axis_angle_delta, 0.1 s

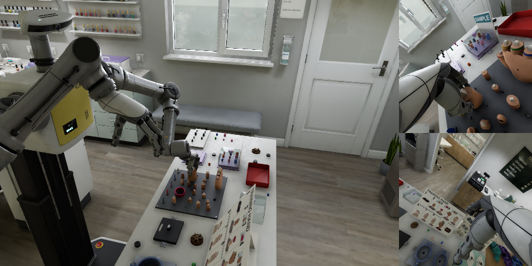R 514 -259 573, 0 0 -100, 100 0 0, 104, tips 9 -10 133, 25 112 135, 7 113 135, -11 113 131. L 501 328 53, 0 0 -100, -12 -99 0, 33, tips 14 -25 134, 26 -73 135, 7 -75 135, -11 -44 67. Base. Camera 811 -812 951, -20 85 -49, 97 24 1

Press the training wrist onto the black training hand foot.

right position: 0.0 0.0 0.0; rotation: 0.28 -0.96 -0.07 0.1
left position: 0.0 0.0 0.7; gripper: 1.8; thumb: 0.1 -0.8 -0.1; index: 0.0 0.5 -0.2; middle: 0.0 0.4 -0.1; ring: 0.0 0.0 -0.3
base: 0.0 0.0 0.0
